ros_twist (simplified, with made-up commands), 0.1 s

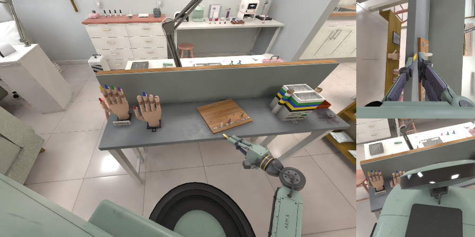R 635 -106 18, 58 76 -30, 26 18 95, 10. Base. Camera 229 28 565, 62 23 -75, 35 -93 0

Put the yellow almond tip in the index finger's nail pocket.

twist: {linear: {x: 0.000, y: -0.005, z: -0.038}, angular: {x: 0.52, y: -0.64, z: 0.24}}
gripper: {position: 0.010}
cmd_vel: {linear: {x: 0.000, y: 0.000}, angular: {z: 0.00}}
